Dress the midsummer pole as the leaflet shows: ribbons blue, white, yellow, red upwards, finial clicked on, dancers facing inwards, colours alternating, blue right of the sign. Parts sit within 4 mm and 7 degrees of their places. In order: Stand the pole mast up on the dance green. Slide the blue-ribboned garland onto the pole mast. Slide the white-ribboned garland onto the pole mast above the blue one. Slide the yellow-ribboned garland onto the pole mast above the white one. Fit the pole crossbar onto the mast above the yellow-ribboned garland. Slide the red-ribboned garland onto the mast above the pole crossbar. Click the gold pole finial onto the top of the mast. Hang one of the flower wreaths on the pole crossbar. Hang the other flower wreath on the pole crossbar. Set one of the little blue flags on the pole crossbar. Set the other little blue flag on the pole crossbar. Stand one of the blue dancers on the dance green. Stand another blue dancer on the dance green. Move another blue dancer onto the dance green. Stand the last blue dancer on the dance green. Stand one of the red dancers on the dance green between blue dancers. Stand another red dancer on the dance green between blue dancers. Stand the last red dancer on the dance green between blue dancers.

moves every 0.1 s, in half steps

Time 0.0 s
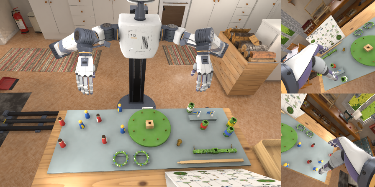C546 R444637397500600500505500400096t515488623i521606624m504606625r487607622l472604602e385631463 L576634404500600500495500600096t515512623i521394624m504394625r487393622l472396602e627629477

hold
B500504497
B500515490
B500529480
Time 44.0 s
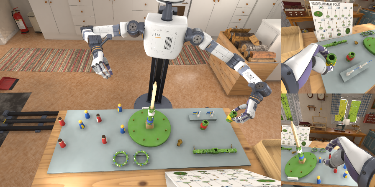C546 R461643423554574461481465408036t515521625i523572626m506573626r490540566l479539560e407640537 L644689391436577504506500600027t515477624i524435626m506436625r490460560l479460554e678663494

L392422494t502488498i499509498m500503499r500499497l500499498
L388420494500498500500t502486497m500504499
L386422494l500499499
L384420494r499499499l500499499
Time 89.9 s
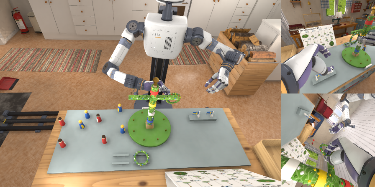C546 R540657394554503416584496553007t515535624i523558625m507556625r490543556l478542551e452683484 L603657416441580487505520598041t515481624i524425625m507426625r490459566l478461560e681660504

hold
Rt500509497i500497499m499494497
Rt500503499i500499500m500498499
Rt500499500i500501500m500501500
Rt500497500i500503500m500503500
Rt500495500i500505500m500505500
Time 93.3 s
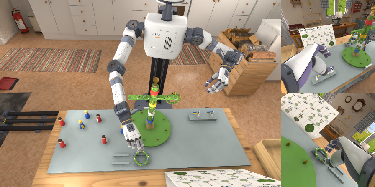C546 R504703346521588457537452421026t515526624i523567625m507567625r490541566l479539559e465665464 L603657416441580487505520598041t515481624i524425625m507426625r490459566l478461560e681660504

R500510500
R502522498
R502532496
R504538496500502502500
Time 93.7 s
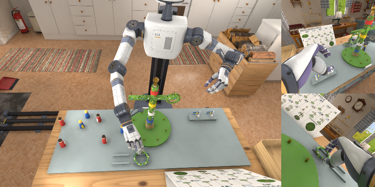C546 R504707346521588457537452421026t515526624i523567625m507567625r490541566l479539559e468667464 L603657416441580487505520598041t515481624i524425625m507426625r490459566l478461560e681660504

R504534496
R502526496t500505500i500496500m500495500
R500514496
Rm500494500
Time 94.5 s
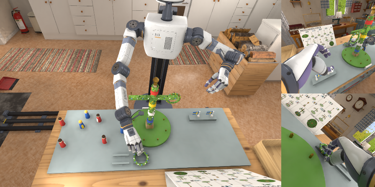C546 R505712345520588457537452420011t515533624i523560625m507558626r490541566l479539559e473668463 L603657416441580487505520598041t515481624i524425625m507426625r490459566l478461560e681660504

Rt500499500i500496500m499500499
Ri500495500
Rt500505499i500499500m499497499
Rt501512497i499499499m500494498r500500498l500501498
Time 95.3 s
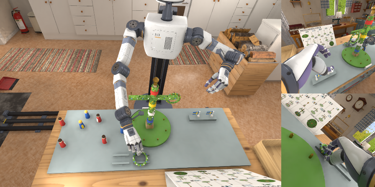C546 R505712345520588457537452420007t516535624i523558625m506556626r490541562l479539556e472668463 L603657416441580487505520598041t515481624i524425625m507426625r490459566l478461560e681660504

R500454500l500500498
R496444504498498502500t500509497r500500497l500500498
R487448511494494504500t500505499i499498500l500501498e453486509
R470456526485488509500t499497503i500500502m500500502r500500506l500500505
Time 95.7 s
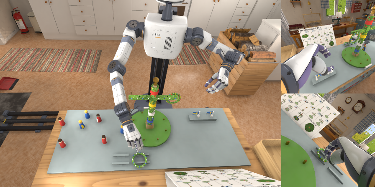C546 R504702346520587455539451422000t516542622i523555624m507551624r490541559l479540553e465665464 L603657416441580487505520598041t515481624i524425625m507426625r490459566l478461560e681660504

R472472524485490509500t499497503l500499506
Rt499500502i501498501
Rt500503500i501495500m500499500
Rt500506498i500497499m500497498
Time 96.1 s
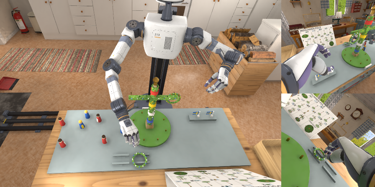C546 R500698348518585451544448427000t515541625i524553626m507551626r490541566l479539559e458666468 L603657416441580487505520598041t515481624i524425625m507426625r490459566l478461560e681660504

R502500496502502498500t500506498r500500499l500500499
R505498488504508494500t500499499i500504500m500503499
R509498481507512490500t500489500i500512501m500512500r500499500l501500500
R512504477509512491500t500484501i501514501m500515501r500500501
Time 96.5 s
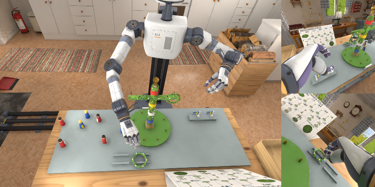C546 R501698346519586452539449423000t515540624i524556625m507554625r490540565l479539559e461665466 L603657416441580487505520598041t515481624i524425625m507426625r490459566l478461560e681660504

R512512479508510495500t500486501i500511500m500513501l500500501
R507522486
R502526494
R498518500500502500500
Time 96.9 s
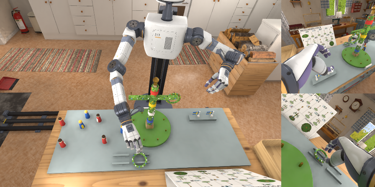C546 R503702343520587455534451420026t515527625i524567625m507567626r490540566l478539560e467664463 L603657416441580487505520598041t515481624i524425625m507426625r490459566l478461560e681660504

hold
R500500500
hold
hold
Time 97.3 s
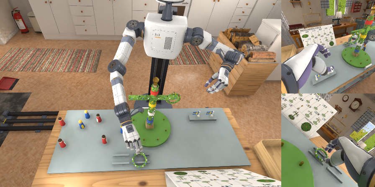C546 R503703343519587455533451420026t515526625i524567625m507567626r490540566l478539560e467665463 L603657416441580487505520598041t515481624i524425625m507426625r490459566l478461560e681660504

R500510498
R500522498
R500534496502498498500
R500538496
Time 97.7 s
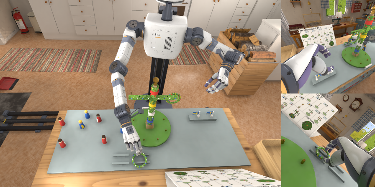C546 R503707343520587455533451420026t515526625i524567625m507567626r490540566l478539560e470666463 L603657416441580487505520598041t515481624i524425625m507426625r490459566l478461560e681660504

R502534496
R500526496t500507500i500495500m499494500
R500514498500502500500
Rt500507500i500495500m500494500
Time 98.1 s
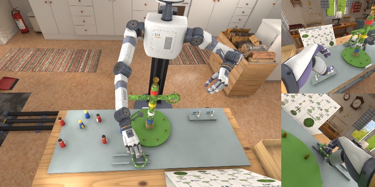C546 R503712342521587456533451419018t515531625i524563626m506563626r490540566l478539560e476666462 L603657416441580487505520598041t515481624i524425625m507426625r490459566l478461560e681660504

Rt500506500i500494500m500494500
Rt499506500i500495500m500494500
Rt499501499i500494500m500494499
Rt500505498i499498499m500498498
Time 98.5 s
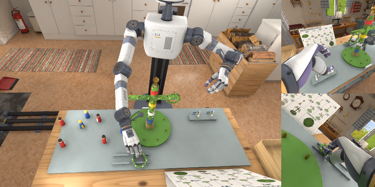C546 R503712342520587455533451419010t515533626i524559626m506558626r490540566l478539560e475666462 L603657416441580487505520598041t515481624i524425625m507426625r490459566l478461560e681660504

Rt501511496i499497498m500496497r500500498l501501499
Rt501517495i499496498m500496497r500500497l501500497
Rt501512497i499496499m500496499
Rr500500497l501500497
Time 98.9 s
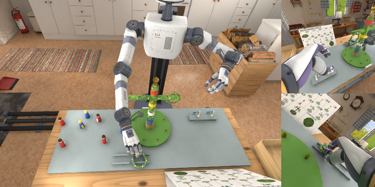C546 R503712342520587455533451419009t516535625i524559626m507558625r490540564l479539557e475666462 L603657416441580487505520598041t515481624i524425625m507426625r490459566l478461560e681660504

Ri499495498m499495498r500500497l501500497
hold
R500496500r500500497l500500498
R500472500
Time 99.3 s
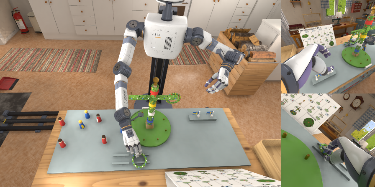C546 R503712342520587455533451419009t516535625i524559625m506558626r491540560l479539554e475666462 L603657416441580487505520598041t515481624i524425625m507426625r490459566l478461560e681660504

R498450500498498500500r499500497l500500498
R494442506496496502500
R483452515494494506500
R462454531485486513500r500501499l500501499e421504532
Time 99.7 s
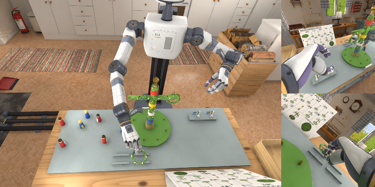C546 R501701343519586453536449422009t516535625i524559625m506558626r490540558l479539553e466665464 L603657416441580487505520598041t515481624i524425625m507426625r490459566l478461560e681660504

R440458548475478518500e406516551
R426462559468472522500
R423462563466470524500t501512496i499494498m500494497r500501499l500501499
R427464567466470526500t501514495
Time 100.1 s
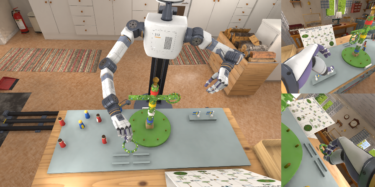C546 R487693354516578440557443441008t516535625i524559625m506558625r490541557l479540552e448669476 L603657416441580487505520598041t515481624i524425625m507426625r490459566l478461560e681660504

R431464571464468527500i499493498m500493497r500501499l500501499
R440464578460466527500r500501499
R450462585458466529500r500502499l500501500
R467464592458466529500
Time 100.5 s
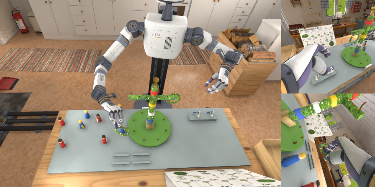C546 R475684370517562424579445473008t516536624i524559625m507558626r490542556l478541551e437677491 L603657416441580487505520598041t515481624i524425625m507426625r490459566l478461560e681660504

R483464595456466527500e465522572
R497464596456466527500
R507460593456466527500
R514454581456466525500
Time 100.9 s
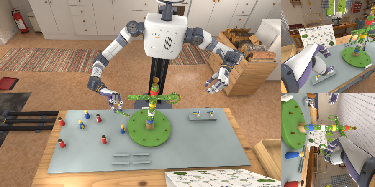C546 R474676390526541412591460509008t516536624i524559625m507558626r490543556l478542551e431681506 L603657416441580487505520598041t515481624i524425625m507426625r490459566l478461560e681660504

R517448569454464525500
R518438551452464525500
R521430536452466525500e497490486
R525426520454468521500e500482468
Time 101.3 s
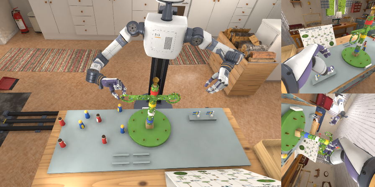C546 R479662402543517411590486541008t516536624i524559625m507558626r490543556l478542551e430681508 L603657416441580487505520598041t515481624i524425625m507426625r490459566l478461560e681660504

R523430510459472519500
R515454491473482512500
R508478478488490505500
R503494482
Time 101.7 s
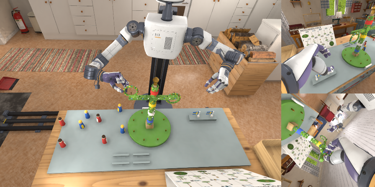C546 R483651401555503416583505555008t516536624i524559625m507558626r490543556l478542551e431678500 L603657416441580487505520598041t515481624i524425625m507426625r490459566l478461560e681660504

hold
hold
R500500502
R500500498
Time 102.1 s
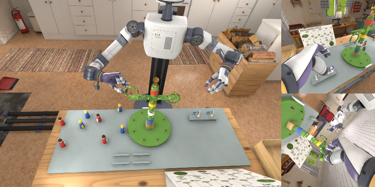C546 R483651400555503417583505555008t516536624i524559625m507558626r490543556l478542551e432677499 L603657416441580487505520598041t515481624i524425625m507426625r490459566l478461560e681660504

R501500488502496502500
R502498478504490504500
R500498472504492502500
R502500470
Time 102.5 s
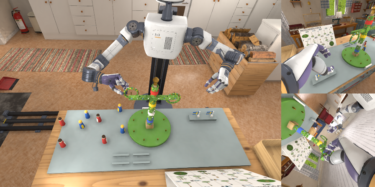C546 R483651396559506419580505559008t516536624i524559625m507558626r490543556l478542551e434675494 L603657416441580487505520598041t515481624i524425625m507426625r490459566l478461560e681660504

R502506472
R502510478
R501516486
R500518494
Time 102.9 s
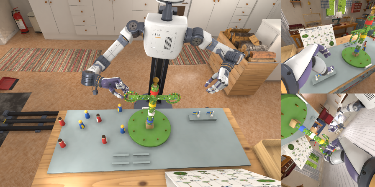C546 R483653392559506420580505559008t516536624i524559625m507558626r490543556l478542551e436674490 L603657416441580487505520598041t515481624i524425625m507426625r490459566l478461560e681660504

R500518498
R498516500
hold
hold
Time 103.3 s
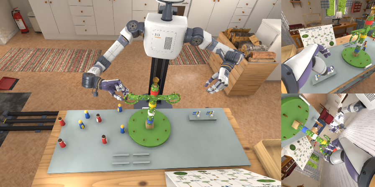C546 R483656391559506419580505559008t516536624i524559625m507558626r490543556l478542551e437675490 L603657416441580487505520598041t515481624i524425625m507426625r490459566l478461560e681660504

R502500500
hold
hold
hold
Rt501507498i499497499m499496498
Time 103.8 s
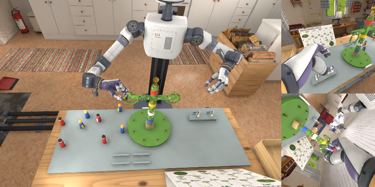C546 R483656392559506419580505559008t516536624i524559625m507558626r490543556l478542551e437676490 L603657416441580487505520598041t515481624i524425625m507426625r490459566l478461560e681660504

R500500500502500500500t500499500i500499500m500499500
Rt500498500i500502500m500502500
Rt500496500i500504500m500505500
Rt500492500i500510500m500510500r500499502l500499501
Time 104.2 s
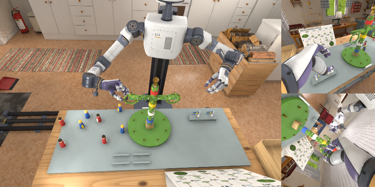C546 R483656392559507419580504559014t516532625i524562625m507562626r490543556l478542551e437675490 L603657416441580487505520598041t515481624i524425625m507426625r490459566l478461560e681660504

R498500502i500507500m500508500r500496504l501498505
R487498517m500504500r500499505l500499503
R478498530t500499500r500499503l501499506e476500530
R480502533506506496500r499501505
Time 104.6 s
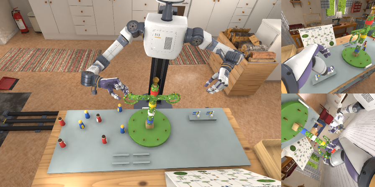C546 R480656396558507419581504559027t515526625i524567625m507568626r490541561l478540556e434676494 L603657416441580487505520598041t515481624i524425625m507426625r490459566l478461560e681660504

R490506523517516491500l501499504
R501512518533528484500
R507518515546540479500r500500502
R511524515552544476500
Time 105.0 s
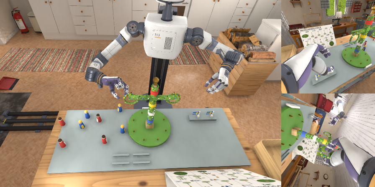C546 R480660399540524412591480536026t516526625i524567625m507567626r490541565l479539559e429678504 L603657416441580487505520598041t515481624i524425625m507426625r490459566l478461560e681660504

R511526515554546474500t499495500i500505500m500505500e462482555
R507532515556546470500r500499501e458466549
R505538514556544468500e459456539
R503544514559540464500e464454529
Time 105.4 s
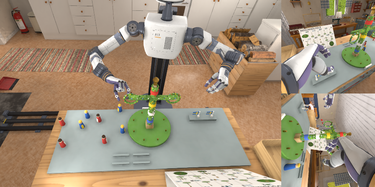C546 R481668402520554418589454492036t515522625i524572625m507572626r490540566l479539559e421672515 L603657416441580487505520598041t515481624i524425625m507426625r490459566l478461560e681660504

R499548516557538460500e468454522
R495552516557536458500
R493552514557534456500
R496542506556532452500
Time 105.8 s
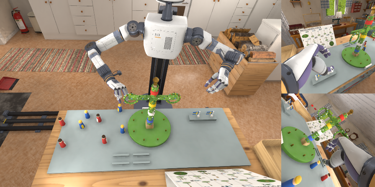C546 R480680406522577441565443450036t515521625i524572625m507572626r490540566l479539559e416664518 L603657416441580487505520598041t515481624i524425625m507426625r490459566l478461560e681660504

R498534500556532450500
R503518490554530448500
R505502480550528445500
R510488473548526445500
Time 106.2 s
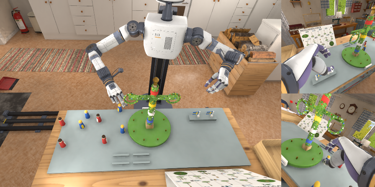C546 R481683404545582465528450418036t515521625i524572625m507572626r490540566l479539559e418666515 L603657416441580487505520598041t515481624i524425625m507426625r490459566l478461560e681660504

R512482471544522449500
R510482475533518460500
R507486482522512474500
R503492492513506485500
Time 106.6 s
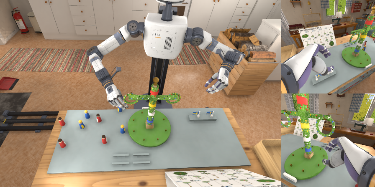C546 R484679400562575477507465407036t515521625i524572625m507572626r490540566l479539559e421668509 L603657416441580487505520598041t515481624i524425625m507426625r490459566l478461560e681660504

R500498498504502494500
hold
hold
hold
R500494500 L500494500
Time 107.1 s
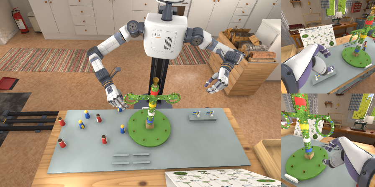C546 R484679400563574477506466406036t515521625i524572625m507572626r490540566l479539559e421668508 L603657416441580487505520598041t515481624i524425625m507426625r490459566l478461560e681660504

R500486500e498484500 L500486500e500486500
R500474500e500470500 L500474500e500474502
R500466500e500462500 L500466500e498464502
R500458500e500458500 L500458500e500458500
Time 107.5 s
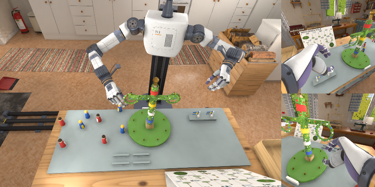C546 R484673400563574477506466406036t515521625i524572625m507572626r490540566l479539559e421663508 L603651416441580487505520598041t515481624i524425625m507426625r490459566l478461560e681655504

R500450500e498454498 L500450500e502452498
R500446500e498454498 L500446500e502452496
R500452500e500458500 L500452500e500456498
R500458500e500458500 L500458500e500458500
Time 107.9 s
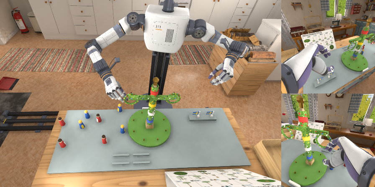C546 R484662400563574477506466406036t515521625i524572625m507572626r490540566l479539559e421653508 L603640416441580487505520598041t515481624i524425625m507426625r490459566l478461560e682645503

R500460500e500458500 L500460500e500458502
R500458500e500458500 L500458500e500458500
R500458500e500458500 L500458500e500458502
R502458500e500458500 L500458500e500458502
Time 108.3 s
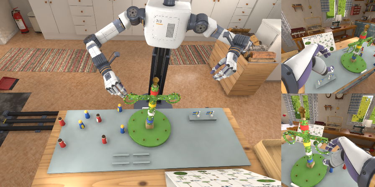C546 R484653400563574477506466406036t515521625i524572625m507572626r490540566l479539559e421644508 L603631416441580487505520598041t515481624i524425625m507426625r490459566l478461560e682636503

R500456500e500456500 L500456500e500456500
R500456500e500456500 L500456500e500456500
R500456500e500456500 L500456500e500456500
R500458500e500458502 L500458500e500458502
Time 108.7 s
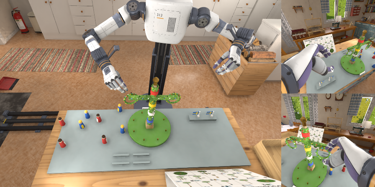C546 R484644400563574477506466406036t515521625i524572625m507572626r490540566l479539559e421635508 L603621416441580487505520598041t515481624i524425625m507426625r490459566l478461560e682626503

R500456500e500456500 L500456500e500456500
R500456500e500456500 L500456500e500456500
R500460500e500458502 L500458500e500458500
R500460500e500458502 L500460500e500460502
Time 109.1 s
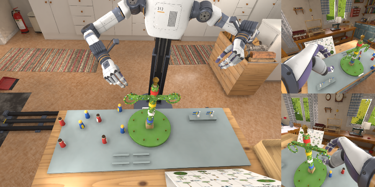C546 R484635400563574477506466406036t515521625i524572625m507572626r490540566l479539559e421626508 L603612416441580487505520598041t515481624i524425625m507426625r490459566l478461560e682617503

R500458500e500456500 L500458500e500458500
R500458500e500458500 L500458500e500458500
R500458500e500458500 L500458500e500458500
R500462500e500460502 L500462500e500462502
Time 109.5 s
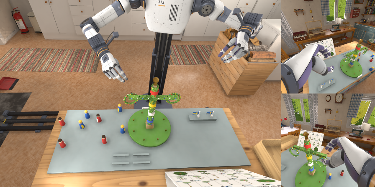C546 R484626400563574477506466406036t515521625i524572625m507572626r490540566l479539559e421617508 L603603416441580487505520598041t515481624i524425625m507426625r490459566l478461560e681608504

R500470500e502462502 L500470500e498466504
R500482500e502474502 L500482500e498478504
R500492500 L500492500
hold
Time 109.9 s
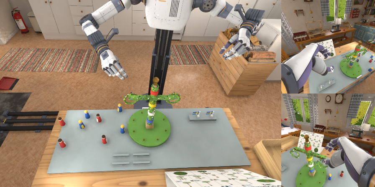C546 R484623400563574477507466406036t515521625i524572625m507572626r490540566l479539559e421611508 L603600416441580487505520598041t515481624i524425625m507426625r490459566l478461560e681603504

hold
hold
hold
hold
B499503491
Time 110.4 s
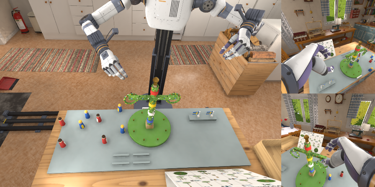C546 R484623400563574477506466406036t515521625i524572625m507572626r490540566l479539559e421611508 L603600416441580487505520598041t515481624i524425625m507426625r490459566l478461560e681603504

B498509475
B497515456
B495519444
B493521438
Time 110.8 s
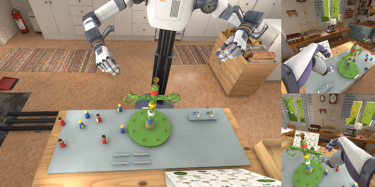C546 R474623408560574470496466406036t515521625i524572625m507572626r490540566l479539559e423611523 L594600411440580494516519597041t515481624i524425625m507426625r490459566l478461560e681603490

B493521440
B493517450
B494511464
B498505484
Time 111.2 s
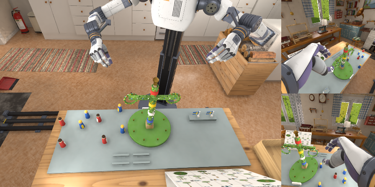C546 R463622423554574461482466408036t515521625i524572625m507572626r490540566l479539559e430611544 L582600408440580503530519593041t515481624i524425625m507426625r490459566l478461560e680603472

hold
hold
hold
hold
